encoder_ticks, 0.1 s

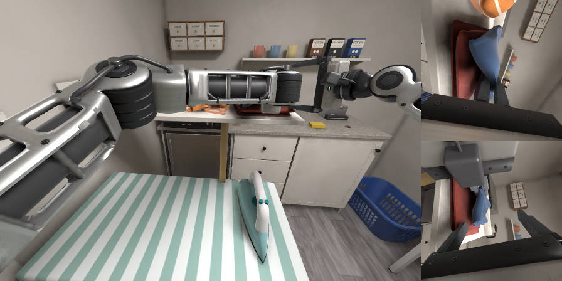R joints 86 36 -63 72 98 -33 -108, 683 -106 1298, 71 69 -16, 12 11 99, 110. L joints 109 1 -103 66 36 -68 -1, 684 -20 1275, 97 9 -24, 23 5 97, 9. Torso joints 484. Base. Head 14 29. Camera 128 22 1384, 85 22 -48, 25 -97 0
3022,2453,1334,2871,3162,1668,820,110,3291,2059,879,2800,2459,1279,2040,9,484,0,0,2048,2210,2373

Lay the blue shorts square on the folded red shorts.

3030,2445,1315,2886,3123,1686,871,110,3293,2059,881,2799,2460,1279,2038,5,484,0,0,2048,2211,2372
